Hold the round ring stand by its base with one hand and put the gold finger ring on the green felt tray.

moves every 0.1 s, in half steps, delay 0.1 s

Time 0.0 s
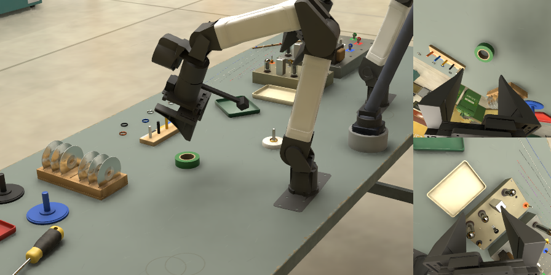C524 R558664763467594512460474588075 L486664627469588535469525408075

hold
R497500490497494500500 L502500501500502503500
R492498477494486498500 L505498504497502508500
R486498458490472497500 L510494510498508513500
R481496437485460497500 L518490516497512518500
R477494416481450496500 L530484524499514519500
R474490400480444498500 L538480533500514520500
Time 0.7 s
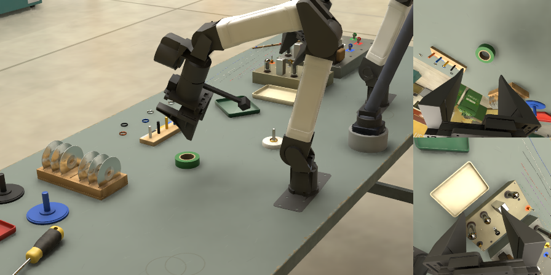C524 R557665760468594508454477586075 L488664629468588535467525409075

R476490386480440498500 L549480538503512520500
R475490378479440495500 L558482540503512520500
R477492375479440495500 L563484539501510518500
R476492376479442495500 L565484537501510518500
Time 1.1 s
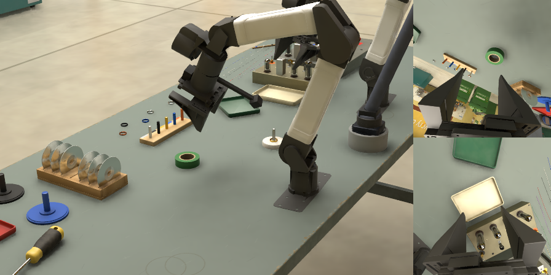C524 R553664747469595492433484573075 L495661635465584540455523413075

R476494376479442495500 L568490532500508517500
R476494376479442495500 L574496524499508514500
R475492378478444496500 L578506515498506513500
R475490381478444496497 L580512506496506512500
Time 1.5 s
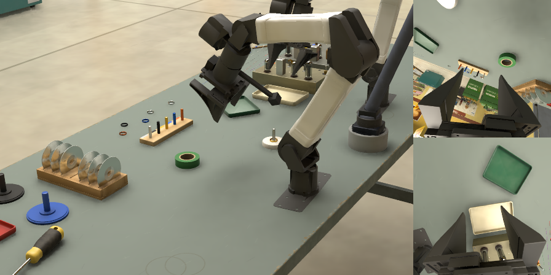C524 R549665729476594477415492553075 L507658641463581546444520419075

R475490381478444496500 L576516504496506512500
R477490379478444496489 L571516507499504514500
R478492378478444496500 L567518514501504516500
R481494380479444495480 L563524519503502517500
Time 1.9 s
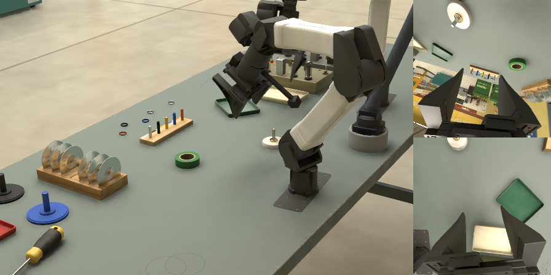C524 R544665710487592463403497526071 L521658646463577552433516427075

R481496383478444494500 L559532521504502518500
R481500383478444494491 L554540522506500519500
R486506383478444494500 L546550521508500520500
R490512384478442494492 L541562522505500521500
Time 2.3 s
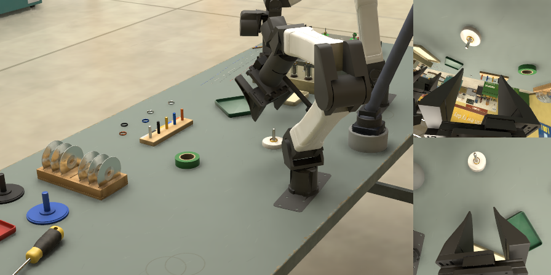C524 R539665694500589454400500500046 L534664649464575555425511435075

R495518385479442492500 L534566522505500521500
R495522388479442492500 L527562524508500520500
R499526396479442492500 L520556524508504520500
R504528409479444492500 L512546524508508523500
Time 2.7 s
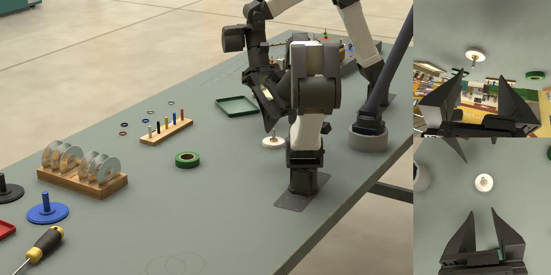C524 R536668679513585449403501477038 L541672650462574556420504440075

R511526431481450491500 L505536524509510521500
R515522452484460491500 L502524521510508517500
R517514470489472492500 L497514518
R517506483
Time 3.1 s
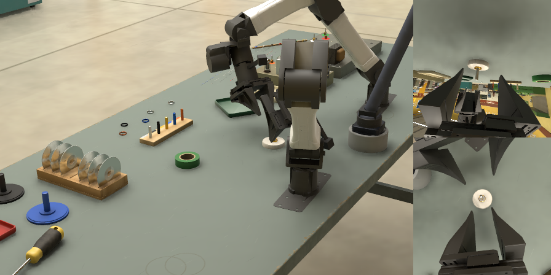C524 R535672667526581448411499455038 L544679651460570559417498445075

L494506508
L495506504501502508500
hold
hold
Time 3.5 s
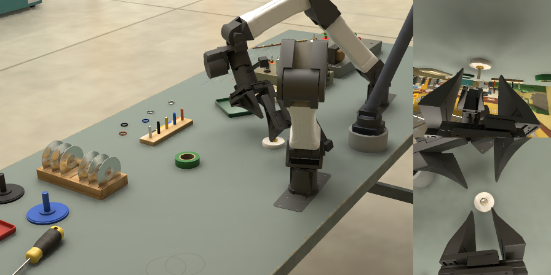C524 R536673666530580448413500450038 L544679653459567561417499445075

R505514489497498493500 L495514504499502504500
R507530487499502492500 L493520513501502498500
R509546484499506487500 L487528528502500497500
R510560480 L481530543505500494500
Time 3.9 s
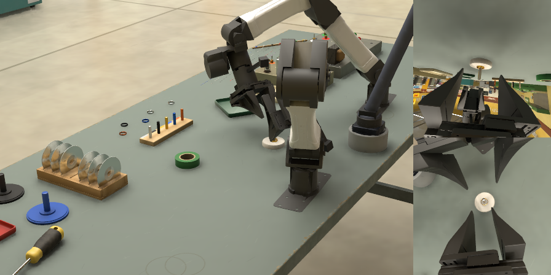C524 R536673666530579447413500450038 L543680654458567561417499445075

R511572478501506486500 L481534550506502495500
R509574477 L485534551
R506566478 L494530542
R505556479 L498526533
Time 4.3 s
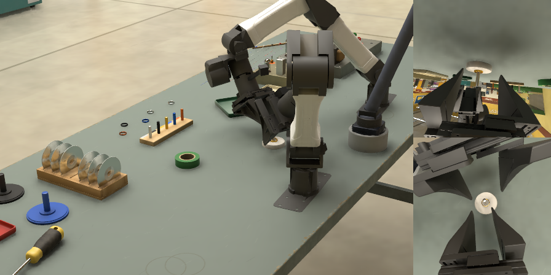C524 R538680665533579448413504451038 L539685659457568560419500442075

R503542482 L501518523
hold
hold
R505524489 L504510505501504498495
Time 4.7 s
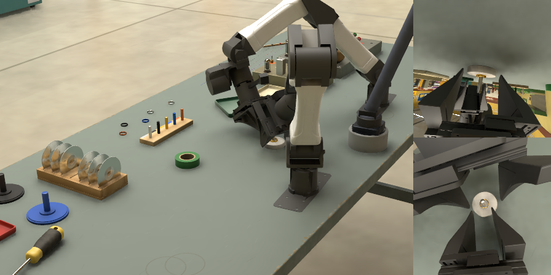C524 R537683664532579447412503452038 L539686662458566562418502443075

hold
L502514497498504499495
hold
L502512497498504499495
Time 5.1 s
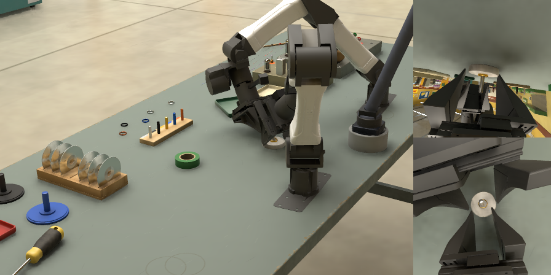C524 R537683663531579447412503452038 L539686663459565563418503443066

hold
L502510497498504499495
hold
L502510497498504499495
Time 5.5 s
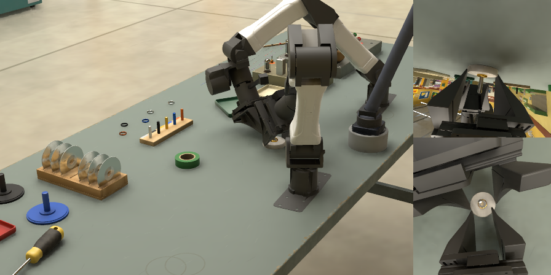C524 R537683663531579447412503452038 L539686663459565563417503444059

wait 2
R510506483498502496497
R510492473496502502494
R515494462
R517498456
